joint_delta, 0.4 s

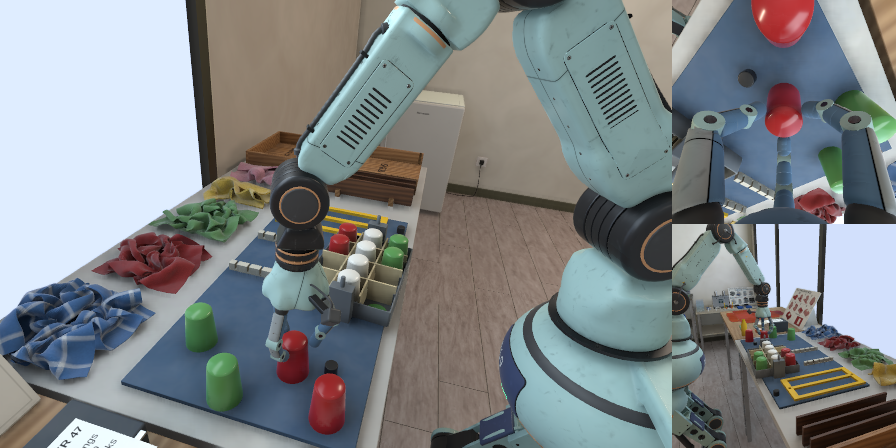R joints -17 27 113 -5 33 1, 414 135 880, 0 0 -100, 94 35 0, 46, tips 0 -31 146, 27 15 146, -27 16 146. Torso joints 271. Base. Camera 265 562 1331, 20 -86 -47, -96 -26 8

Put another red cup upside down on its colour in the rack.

R500502500500496500495t500501500i499500500m502498500 B500500500
